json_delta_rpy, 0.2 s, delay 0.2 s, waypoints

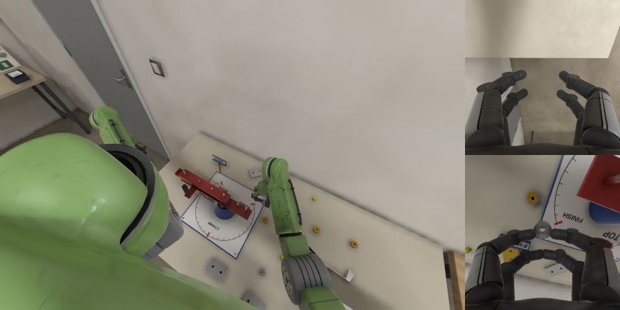R 449 74 118, 0 -1 -100, -33 94 -1, 19, tips 18 -17 131, 18 18 131, -18 6 131, -18 -5 131. L 279 701 193, 0 0 -100, -100 3 0, 51, tips 19 34 146, 18 -34 147, -18 -34 147, -18 34 146. Base. Camera 97 42 868, 52 31 -79, 51 -86 0

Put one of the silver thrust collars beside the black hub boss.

{"right": {"position": {"x": -33.8, "y": 84.9, "z": 44.3}, "rotation": {"roll": 0.1, "pitch": 0.5, "yaw": 0.1}, "grip": 0.04, "thumb": {"thumb_x": 0.0, "thumb_y": 7.4, "thumb_z": -3.9}, "index": {"index_x": 0.0, "index_y": -12.0, "index_z": -5.8}, "middle": {"middle_x": 0.0, "middle_y": -10.9, "middle_z": -7.0}, "ring": {"ring_x": 0.0, "ring_y": 10.5, "ring_z": -6.6}}, "left": {"position": {"x": -0.3, "y": 0.1, "z": 0.0}, "rotation": {"roll": -0.1, "pitch": 0.0, "yaw": 0.3}, "thumb": {"thumb_x": 0.0, "thumb_y": -0.2, "thumb_z": 0.0}, "index": {"index_x": 0.0, "index_y": -0.6, "index_z": 0.0}, "middle": {"middle_x": 0.0, "middle_y": -0.2, "middle_z": 0.0}, "ring": {"ring_x": 0.0, "ring_y": 0.3, "ring_z": 0.0}}}
